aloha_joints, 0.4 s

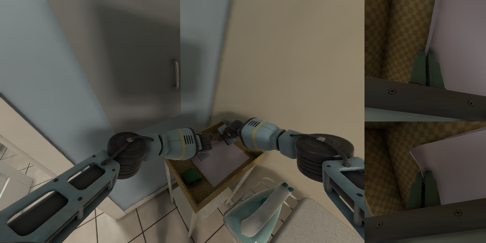R joints 96 22 -113 50 -98 35 -84, 702 -231 794, 48 7 -88, -71 -55 -43, 2. L joints 94 -11 -113 50 64 -58 21, 589 -71 794, 42 2 -91, -75 -56 -36, 2. Torso joints 465. Base. Head 2 40. Camera 160 3 1392, 76 2 -64, 3 -100 0
[1.645, -0.192, -1.977, 0.872, 1.121, -1.007, 0.366, 0.02, 1.678, 0.378, -1.973, 0.875, -1.717, 0.613, -1.469, 0.02, 0.465, 0.000, 0.000, 0.000, 0.031, 0.701]

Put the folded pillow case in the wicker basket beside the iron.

[1.646, -0.190, -1.977, 0.870, 1.120, -1.005, 0.362, 0.17, 1.676, 0.368, -1.972, 0.859, -1.718, 0.612, -1.463, 0.17, 0.464, 0.000, 0.000, 0.000, 0.031, 0.701]
